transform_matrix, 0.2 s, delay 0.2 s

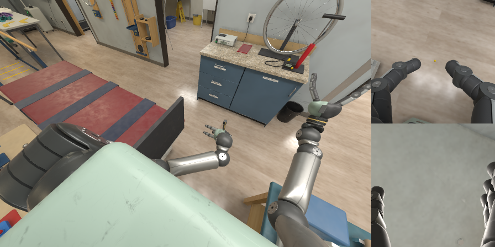R 773 -238 1310, 63 10 77, 26 91 -33, 126, tips 0 -75 145, 23 74 147, 0 74 147, -23 74 147. L 602 72 906, 67 17 -73, 24 -97 0, 32, tips 0 26 145, 23 -102 129, 0 -24 147, -23 -102 129. Base. Head 32 53. Camera 118 39 1592, 50 32 -80, 53 -85 0
right matrix: 0.736 0.257 0.626 0.773 -0.405 0.908 0.104 -0.238 -0.542 -0.330 0.773 1.310; gripper: 0.126; thumb: 0.000 -0.075 0.145; index: 0.023 0.074 0.147; middle: 0.000 0.074 0.147; ring: -0.023 0.074 0.147
left matrix: 0.707 0.240 0.665 0.602 0.174 -0.971 0.166 0.072 0.686 -0.001 -0.728 0.906; gripper: 0.032; thumb: 0.000 0.026 0.145; index: 0.023 -0.102 0.129; middle: 0.000 -0.024 0.147; ring: -0.023 -0.102 0.129
base: 0.000 0.000 0.000
head: 0.559 0.933

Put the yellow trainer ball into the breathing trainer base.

right matrix: 0.736 0.257 0.626 0.774 -0.405 0.908 0.103 -0.239 -0.542 -0.330 0.773 1.310
left matrix: 0.707 0.240 0.665 0.602 0.173 -0.971 0.166 0.071 0.686 -0.002 -0.728 0.906; thumb: 0.000 0.026 0.146
base: 0.071 -0.001 0.001
head: 0.558 0.933
